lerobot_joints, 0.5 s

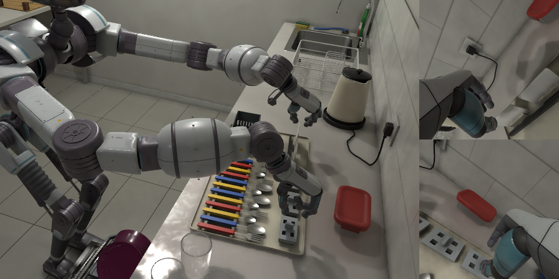R joints 117 31 -76 56 68 -61 21, 1040 -248 982, 1 1 -100, 99 10 1, 19, tips 22 31 153, 23 85 155, 8 55 93. L joints 112 23 -66 68 31 -91 32, 992 199 1015, -2 43 -90, -99 -10 -2, 20, tips 22 -38 153, 30 -78 155, 6 -79 154. Torso joints 378. Base. Camera 1009 -1040 1699, -23 80 -56, 94 32 7
{"right_j1.pos": 116.6, "right_j2.pos": 31.2, "right_j3.pos": -76.2, "right_j4.pos": 56.5, "right_j5.pos": 68.0, "right_j6.pos": -61.4, "right_j7.pos": 20.7, "right_grip.pos": 16, "right_thumb_x.pos": 21.7, "right_thumb_y.pos": 30.9, "right_thumb_z.pos": 153.2, "right_index_x.pos": 22.6, "right_index_y.pos": 85.2, "right_index_z.pos": 154.8, "right_middle_x.pos": 8.4, "right_middle_y.pos": 54.6, "right_middle_z.pos": 93.1, "left_j1.pos": 111.9, "left_j2.pos": 22.9, "left_j3.pos": -66.4, "left_j4.pos": 67.7, "left_j5.pos": 30.8, "left_j6.pos": -90.5, "left_j7.pos": 32.3, "left_grip.pos": 17, "left_thumb_x.pos": 21.5, "left_thumb_y.pos": -37.9, "left_thumb_z.pos": 153.4, "left_index_x.pos": 29.7, "left_index_y.pos": -78.2, "left_index_z.pos": 154.6, "left_middle_x.pos": 6.0, "left_middle_y.pos": -78.6, "left_middle_z.pos": 154.2, "t1.pos": 378.3, "forward.pos": 0.0, "left.pos": 0.0, "turn_left.pos": 0.0}

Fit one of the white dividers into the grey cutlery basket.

{"right_j1.pos": 116.6, "right_j2.pos": 31.2, "right_j3.pos": -76.2, "right_j4.pos": 56.5, "right_j5.pos": 68.0, "right_j6.pos": -61.4, "right_j7.pos": 20.7, "right_grip.pos": 16, "right_thumb_x.pos": 21.6, "right_thumb_y.pos": 30.8, "right_thumb_z.pos": 153.7, "right_index_x.pos": 22.3, "right_index_y.pos": 85.6, "right_index_z.pos": 154.8, "right_middle_x.pos": 8.4, "right_middle_y.pos": 54.5, "right_middle_z.pos": 93.8, "left_j1.pos": 110.2, "left_j2.pos": 22.1, "left_j3.pos": -66.0, "left_j4.pos": 65.7, "left_j5.pos": 31.9, "left_j6.pos": -89.9, "left_j7.pos": 31.0, "left_grip.pos": 17, "left_thumb_x.pos": 21.5, "left_thumb_y.pos": -37.9, "left_thumb_z.pos": 153.4, "left_index_x.pos": 29.6, "left_index_y.pos": -78.4, "left_index_z.pos": 154.7, "left_middle_x.pos": 6.0, "left_middle_y.pos": -78.6, "left_middle_z.pos": 154.2, "t1.pos": 378.3, "forward.pos": -0.2, "left.pos": 0.0, "turn_left.pos": 0.0}
